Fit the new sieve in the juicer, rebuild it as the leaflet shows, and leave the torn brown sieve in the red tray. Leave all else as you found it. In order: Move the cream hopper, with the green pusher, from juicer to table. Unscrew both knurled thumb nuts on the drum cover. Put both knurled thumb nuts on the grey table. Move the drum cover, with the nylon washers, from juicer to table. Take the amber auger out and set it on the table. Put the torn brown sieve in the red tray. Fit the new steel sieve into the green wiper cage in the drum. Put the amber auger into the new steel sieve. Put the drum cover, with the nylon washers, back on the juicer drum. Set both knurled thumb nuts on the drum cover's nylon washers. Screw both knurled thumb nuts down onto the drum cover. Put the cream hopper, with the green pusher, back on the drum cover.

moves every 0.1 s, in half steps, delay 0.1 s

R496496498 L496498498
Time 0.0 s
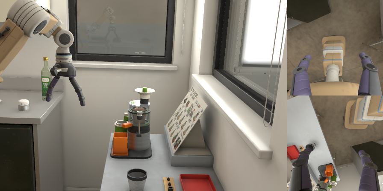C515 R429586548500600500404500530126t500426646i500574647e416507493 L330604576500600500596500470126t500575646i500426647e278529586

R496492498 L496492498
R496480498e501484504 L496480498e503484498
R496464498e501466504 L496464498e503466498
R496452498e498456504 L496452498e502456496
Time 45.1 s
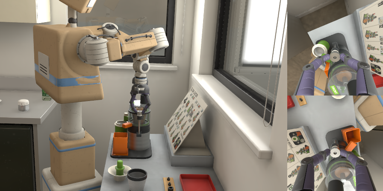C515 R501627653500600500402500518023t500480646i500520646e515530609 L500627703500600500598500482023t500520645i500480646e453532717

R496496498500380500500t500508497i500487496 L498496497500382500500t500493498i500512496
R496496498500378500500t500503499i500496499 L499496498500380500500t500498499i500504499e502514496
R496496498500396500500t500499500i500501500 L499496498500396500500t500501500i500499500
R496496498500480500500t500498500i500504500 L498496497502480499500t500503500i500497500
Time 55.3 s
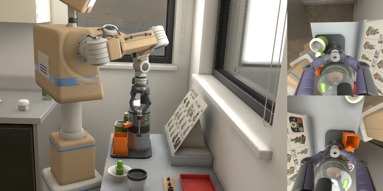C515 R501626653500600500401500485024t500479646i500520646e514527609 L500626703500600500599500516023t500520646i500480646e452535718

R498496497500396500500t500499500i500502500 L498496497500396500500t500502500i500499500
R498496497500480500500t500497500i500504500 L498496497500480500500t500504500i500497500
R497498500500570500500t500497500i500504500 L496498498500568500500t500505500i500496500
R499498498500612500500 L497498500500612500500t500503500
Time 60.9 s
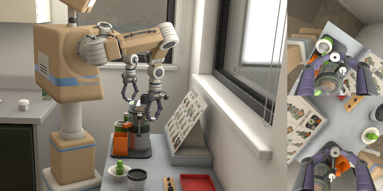C515 R520631632500600500428500431023t500480646i500520646e525526589 L484629713500600500582500557023t500520645i500480646e442532734

R553572436499514498500e520568449 L452586526501528502500
R549574441499514498500 L462588522500526500500
R544580445500512497500e505578458 L468592517500524500500
R540584450502512499500e498588460 L472594515500520500500e490576500
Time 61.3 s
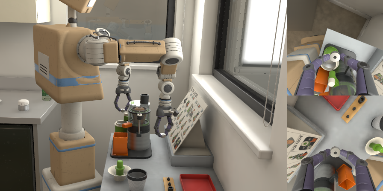C515 R532647619499600500422499438023t500481646i500520646e529540578 L474647718500600500592501539023t500520645i500480646e437543739

R535590453500514500500e491582477 L478594511500518497500e485588496
R530592462500512497500 L484592509500514497500e490580485
R522592475500510497500 L490586507502512499500e496570473
R515588482502510499500 L492578503500508500500e494568470
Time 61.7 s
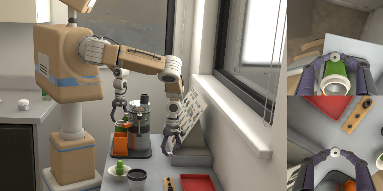C515 R540667609499600500416499445023t500481646i500520646e528558572 L470669721500600500597501526023t500520645i500480646e435560738

R506568491 L494560499499504498500e498554472
R500546497 L496542501
R498528501500500497500 L497526500
R496514501 L497512500
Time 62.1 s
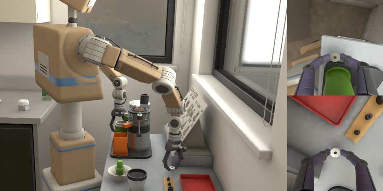C515 R543684606499600500414499449023t500481646i500520646e522571578 L469684722500600499598501522023t500520645i500480646e434572731

R498502501 L499502498
R497498500
hold
hold
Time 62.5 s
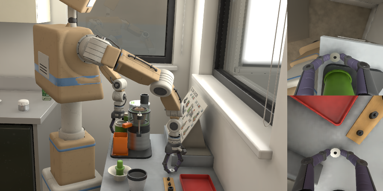C515 R543685606500600500414500449023t500481646i500520646e522572578 L469685722500600500598500522023t500520645i500480646e434573731

L497498500
hold
hold
R496496501
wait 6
R497498500t500505499i500492498 Lt500495499i500508498
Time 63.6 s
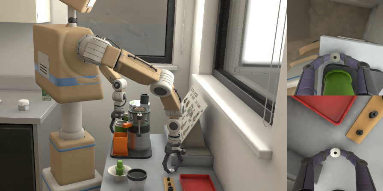C515 R542685607500600500414500449023t500481646i500520646e522571578 L469685722500600500597500522023t500520645i500480646e434573731

Rt500500499i500499500 Lt500501500i500501500
R497496500t500498500i500502500 Lt500502500i500498500
Rt500496500i500504500 Lt500504500i500496500
Rt500496500i500504500
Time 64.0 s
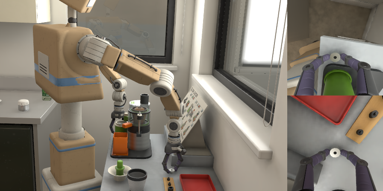C515 R542685607500600500414500449027t500478646i500522646e522572578 L469685722500600500597500522027t500522646i500479646e434573731

Li500497500
Rt500498500i500502500 Lt500502500i500498500
Li500498500
Rt500499500i500501500 L497496500
hold
R497484500t500488500i500512500 L497488500
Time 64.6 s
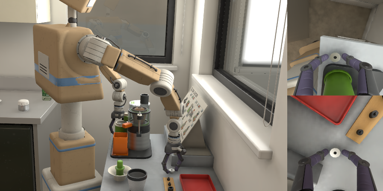C515 R542685607500600500414500449035t500474646i500525646e522572578 L469685722500600500597500522035t500526646i500475646e434573731

R497464500 L497476500
R497440500500502500500i500509500 L500460500
R498418501500504500500 L500448503
R497402507500508500500 L503448505
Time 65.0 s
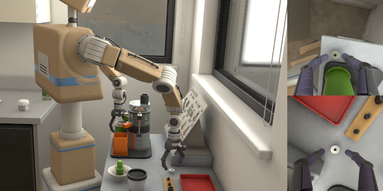C515 R542678607500600500414500450056t500463646i500536647e525566575 L469681722500600500597500522035t500526646i500474646e434570734

R497394517498516501500 L509456509
R496394525500522503500 L507472507
R497398534500524503500
R497400544498526501500
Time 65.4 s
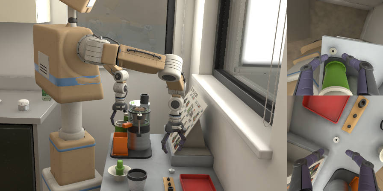C515 R542657610500600500409501459057t500462646i500537646e529553569 L471672723500600500597500522035t500526646i500474646e434564737

R495406552498528501500e502450540
R495408559500530500500
R496414564500530500500
R497418568498528501500e488450567
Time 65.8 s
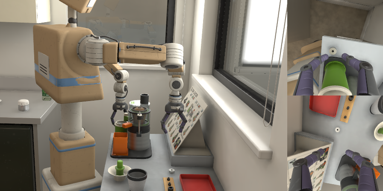C515 R542637621501600500402501479058t500462646i500537646e530542575 L471672723500600500597500522035t500526646i500474646e434564737

R496420571498528501500e480446575
R496420574500528500500e472446578
R495424572500528500500e463448582
R497428573500528500500e455458585
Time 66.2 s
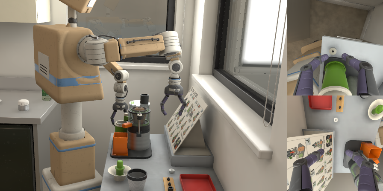C515 R542620637500600500400500501058t500462646i500537646e526530589 L471672723500600500597500522035t500526646i500474646e434564737

R496430571500528500500e447470588
R495438562500526500500e444478581
R497452548500522500500
R497472527502514499500
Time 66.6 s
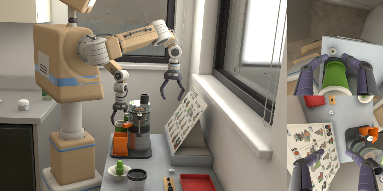C515 R541605653500600500402500522058t500462646i500537646e515522606 L471672723500600499597500522035t500526646i500474646e434564737

R497486510
hold
hold
hold
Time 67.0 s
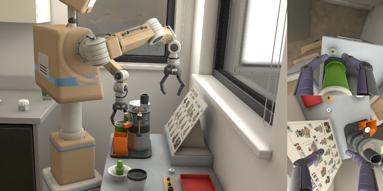C515 R541601657500600500404500528058t500462646i500537646e511521611 L471672723500600499597500522035t500526646i500474646e434564737

hold
hold
R496500491
hold
hold
